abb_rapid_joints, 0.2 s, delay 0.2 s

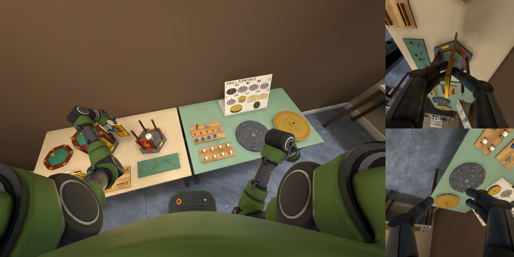R joints 28 -15 139 -47 -106 -85, 314 -452 1160, 30 -30 -91, 70 71 0, 61, tips 0 -40 145, 12 38 147, -12 38 147. L joints 36 26 72 32 -76 155, 576 473 1048, -7 -34 -94, 99 9 -10, 1, tips 0 11 145, 12 -8 146, -12 -8 147. Torso joints 834. Base. Head -3 60. Camera 100 -2 1823, 50 -3 -87, -5 -100 0
T_ROB_R: MoveAbsJ [28.3,-15.4,139.0,-47.4,-105.9,-85.5], vmax, fine, tool0;
T_ROB_R: g_MoveTo 61.1;
T_ROB_R: Set_thumb [0.0,-39.8,145.3];
T_ROB_R: Set_index [11.5,38.4,146.6];
T_ROB_R: Set_middle [-11.5,38.4,146.6];
T_ROB_L: MoveAbsJ [36.0,26.2,71.8,31.5,-76.0,155.0], vmax, fine, tool0;
T_ROB_L: g_MoveTo 1.2;
T_ROB_L: Set_thumb [0.0,10.5,144.8];
T_ROB_L: Set_index [11.5,-7.7,146.5];
T_ROB_L: Set_middle [-11.5,-7.8,146.6];
Set_torso [833.9];
Set_base [0.0,0.0,0.0];
Set_head [-3.1,60.1];

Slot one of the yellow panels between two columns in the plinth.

T_ROB_R: g_MoveTo 61.4;
T_ROB_R: Set_thumb [0.0,-40.3,145.3];
T_ROB_R: Set_index [11.5,38.8,146.6];
T_ROB_R: Set_middle [-11.5,38.8,146.6];
T_ROB_L: MoveAbsJ [26.4,38.5,50.2,30.1,-63.1,157.1], vmax, fine, tool0;
T_ROB_L: g_MoveTo 0.0;
T_ROB_L: Set_thumb [0.0,0.9,140.2];
T_ROB_L: Set_index [11.5,0.1,143.4];
T_ROB_L: Set_middle [-11.5,0.5,143.3];
Set_base [-0.1,0.1,0.0];
